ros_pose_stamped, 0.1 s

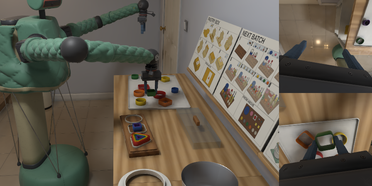R 783 -199 102, 0 0 -100, -95 -31 0, 50. L 630 608 315, 0 0 -100, 0 -100 0, 110. Base. Camera 930 -1704 704, -13 92 -38, 99 14 0
right_pose: {position: {x: 0.7828, y: -0.1994, z: 0.1022}, orientation: {x: 0.809, y: -0.587, z: 0.002, w: 0.001}}
right_gripper: {position: 0.0497}
left_pose: {position: {x: 0.6299, y: 0.6083, z: 0.3147}, orientation: {x: -1.000, y: -0.001, z: 0.001, w: 0.000}}
left_gripper: {position: 0.1100}
base: {forward: 0.0000, left: 0.0000, turn_left: 0.000}

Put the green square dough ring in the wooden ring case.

right_pose: {position: {x: 0.7783, y: -0.2547, z: 0.1025}, orientation: {x: 0.809, y: -0.588, z: 0.003, w: 0.002}}
right_gripper: {position: 0.0403}
left_pose: {position: {x: 0.6299, y: 0.6081, z: 0.3148}, orientation: {x: -1.000, y: -0.001, z: 0.001, w: 0.000}}
